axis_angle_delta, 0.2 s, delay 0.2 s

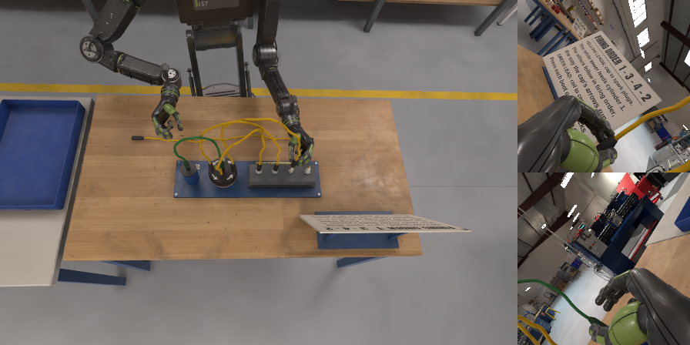R 522 -211 200, 90 43 0, 43 -90 -1, 25, tips 15 27 125, 24 67 125, 6 67 126, -10 40 66, -21 39 60. L 684 180 166, 84 -54 -1, -54 -84 0, 11, tips 16 -32 124, 24 -57 125, 7 -58 125, -10 -43 56, -22 -41 51. Base. Camera 1066 -80 1111, -35 12 -93, 19 98 6

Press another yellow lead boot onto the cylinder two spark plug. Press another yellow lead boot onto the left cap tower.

right position: 0.0 0.0 0.0; gripper: 2.5; thumb: 0.0 0.0 0.0; index: 0.0 0.0 0.0; middle: 0.1 0.0 0.0; ring: 0.0 0.0 0.0; little: 0.1 0.1 0.0
left position: 0.2 -0.1 -1.1; rotation: 0.05 0.71 0.70 0.1; gripper: 0.0; thumb: 0.2 -1.9 -0.7; index: -0.2 0.8 -0.3; middle: -0.1 0.8 -0.4; ring: 0.0 0.0 0.0; little: 0.0 0.0 0.0
base: 0.0 0.0 0.0
